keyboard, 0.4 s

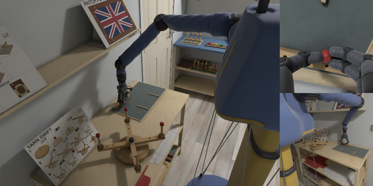R -179 1070 1396, 0 100 0, -32 0 -95, 13, tips 0 -20 158, 15 15 159, -15 17 161. Base. Camera 1112, -2 58 82, 100 4 0

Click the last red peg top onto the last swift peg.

> d41 r58 s51 x3 index 0 1 1 middle 0 2 0
